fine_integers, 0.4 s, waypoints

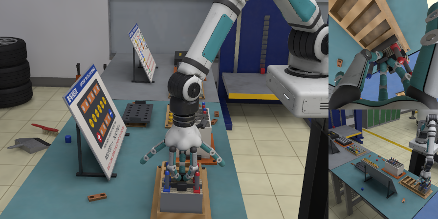R 491 290 123, 0 0 -100, 8 100 0, 19, tips 0 -16 147, 113 -36 129, 11 15 147, -10 14 147, -113 -37 129. Base. Camera 587 1311 684, -4 -94 -34, -100 4 1
49129,29016,12272,-1259,-31371,22,1887,0,-1632,14694,11256,-3649,12878,1060,1477,14683,-1044,1442,14691,-11252,-3679,12903,0,0,0

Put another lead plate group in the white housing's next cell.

49073,29032,11998,-1258,-31390,-15,0,0,-1147,14623,11213,-3662,12915,801,1175,14613,-801,1046,14637,-11242,-3685,12911,-8,-12,-1
